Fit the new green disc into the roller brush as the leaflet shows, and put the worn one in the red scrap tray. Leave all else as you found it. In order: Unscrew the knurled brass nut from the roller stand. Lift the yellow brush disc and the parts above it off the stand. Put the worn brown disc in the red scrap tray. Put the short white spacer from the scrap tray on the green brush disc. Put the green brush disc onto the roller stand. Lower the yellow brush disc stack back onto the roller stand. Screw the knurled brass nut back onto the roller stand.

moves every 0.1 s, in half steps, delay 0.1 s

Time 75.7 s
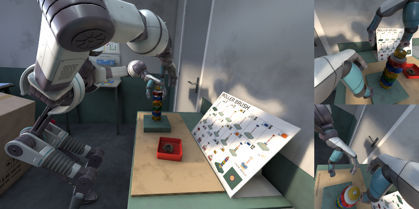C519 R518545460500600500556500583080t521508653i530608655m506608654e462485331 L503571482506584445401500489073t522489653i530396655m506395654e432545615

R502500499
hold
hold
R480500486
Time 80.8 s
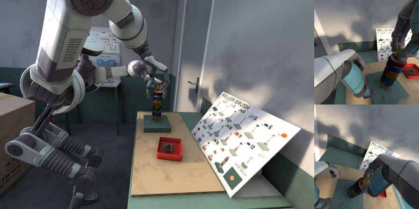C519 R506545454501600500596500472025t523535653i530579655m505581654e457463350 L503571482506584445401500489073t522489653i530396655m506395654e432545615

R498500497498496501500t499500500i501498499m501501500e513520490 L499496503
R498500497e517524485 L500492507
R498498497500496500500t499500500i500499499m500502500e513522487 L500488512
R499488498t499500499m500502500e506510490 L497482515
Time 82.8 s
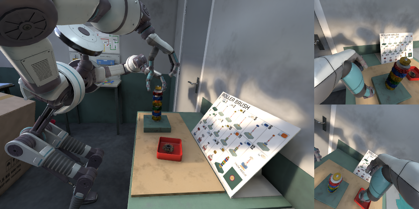C519 R508522426500600500599500510070t522513653i530603655m506603654e441484315 L502559493506584445401500489073t522489653i530396655m506395654e421541620

hold
hold
R503500501
hold
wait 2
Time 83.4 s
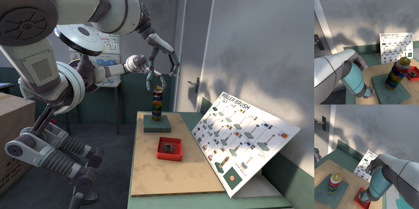C519 R509522426500600500599500510070t522513653i530603655m506603654e441484316 L502559493506584445401500489073t522489653i530396655m506395654e421541620

hold
hold
hold
hold
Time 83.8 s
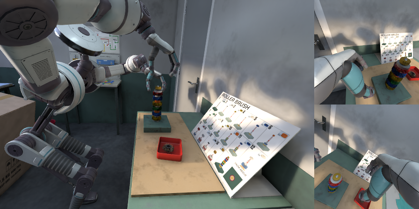C519 R509522426500600500599500510070t522513653i530603655m506603654e441484316 L502559493506584445401500489073t522489653i530396655m506395654e421541620

hold
hold
hold
hold
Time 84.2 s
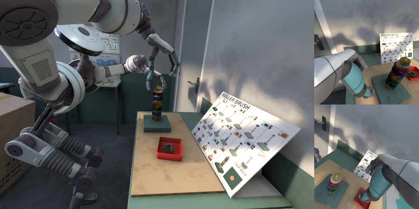C519 R509522426500600500599500510070t522513653i530603655m506603654e441484316 L502559493506584445401500489073t522489653i530396655m506395654e421541620

done
